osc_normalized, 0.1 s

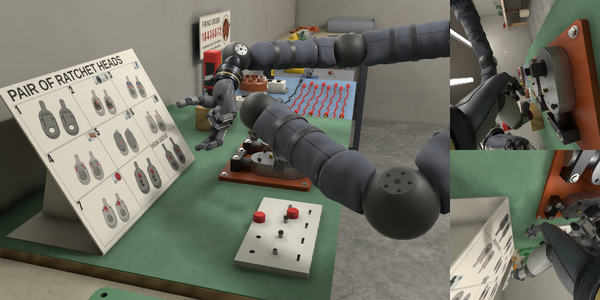R 703 100 116, 47 87 -13, -48 13 -87, 87, tips 15 -4 124, 23 97 125, 6 97 125, -10 40 66, -21 39 60. L 556 21 85, 56 -63 -54, 71 70 -9, 7, tips 18 -31 106, 18 -63 108, 7 -44 74, -10 -40 66, -21 -39 60. Base. Camera 366 967 422, 27 -89 -37, -96 -29 0

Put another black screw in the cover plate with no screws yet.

[0.000, 0.000, 0.000, 0.000, 0.000, 0.000, -0.81, 0.000, 0.000, 0.000, 0.000, 0.000, 0.000, 0.000, 0.000, 0.000, 0.000, 0.000, 0.000, 0.000, 0.000, 0.000, 0.001, 0.000, 0.015, 0.000, 0.000, 0.000, 0.85, 0.000, 0.000, 0.000, 0.000, 0.000, 0.000, 0.000, 0.000, 0.000, 0.000, 0.000, 0.000, 0.000, 0.000, 0.000, 0.000, 0.000, 0.000]
